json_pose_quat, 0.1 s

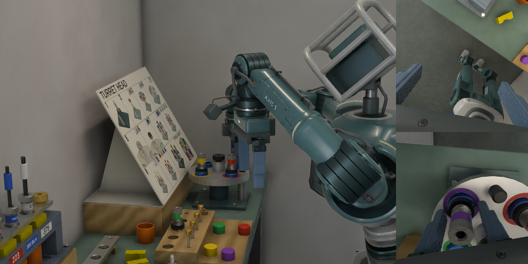R 407 -424 1112, 2 -1 -100, -30 95 -1, 46. L 279 319 1293, -1 0 -100, 34 -94 0, 110. Base. Camera 152 1551 1670, 18 -96 -23, -98 -18 -1
{"right": {"position": [0.407, -0.424, 1.112], "rotation": [0.008, -0.152, 0.988, -0.006], "gripper": 0.046}, "left": {"position": [0.279, 0.319, 1.293], "rotation": [0.002, -0.985, -0.172, 0.002], "gripper": 0.110}, "base": [0.000, 0.000, 0.000]}

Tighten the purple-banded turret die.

{"right": {"position": [0.407, -0.424, 1.110], "rotation": [0.008, -0.154, 0.988, -0.005], "gripper": 0.008}, "left": {"position": [0.280, 0.319, 1.293]}}
